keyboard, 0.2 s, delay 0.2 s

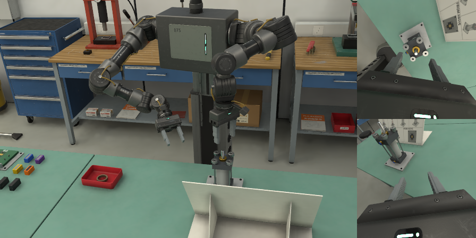R -68 891 1480, 31 50 -81, -93 0 -36, 58. L 128 761 1279, 0 100 0, -80 0 -60, 69. Camera 1018, -3 47 88, 100 6 0

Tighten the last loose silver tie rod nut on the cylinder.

esc
